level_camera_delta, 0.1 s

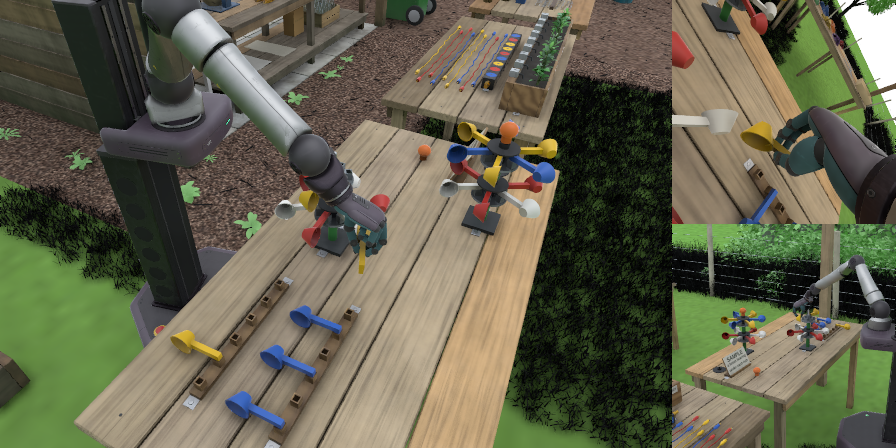R 72 661 673, -2 98 -17, 100 1 -6, 7, tips 15 34 124, 24 56 125, 6 56 126, -10 43 56, -22 42 51. Base. Camera 827, 1 66 75, 100 -2 0

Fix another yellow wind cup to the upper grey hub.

R521476523500537499493t502520493i498490497m500491496r500500500l500500500 B500500500
